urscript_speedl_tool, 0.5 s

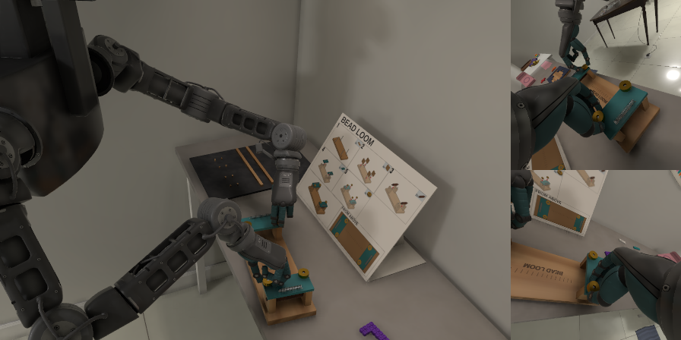R 34 771 691, 0 100 0, 100 0 -9, 19, tips 15 28 124, 24 62 126, 6 62 126, -10 40 60. L 67 772 905, -1 100 1, 9 -1 100, 20, tips 15 -27 124, 24 -62 125, 6 -61 126, -10 -41 61. Base. Camera 866, 0 56 83, 100 0 0

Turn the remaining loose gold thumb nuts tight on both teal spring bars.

speedl(in_tool([0.000, 0.000, 0.000, 0.00, 0.00, 0.00]), a=5) # right
rq_move(245) # right
set_thumb([0.002, 0.005, -0.002]) # right
set_index([0.000, -0.003, -0.001]) # right
set_middle([0.000, -0.002, -0.002]) # right
set_ring([0.000, 0.004, -0.008]) # right
speedl(in_tool([0.000, 0.000, 0.000, 0.00, 0.00, 0.00]), a=5) # left
rq_move(184) # left
set_thumb([-0.001, 0.008, 0.000]) # left
set_index([0.000, -0.013, 0.001]) # left
set_middle([0.000, -0.016, 0.001]) # left
set_ring([0.000, 0.000, 0.003]) # left
set_base([0.000, 0.000, 0.000])
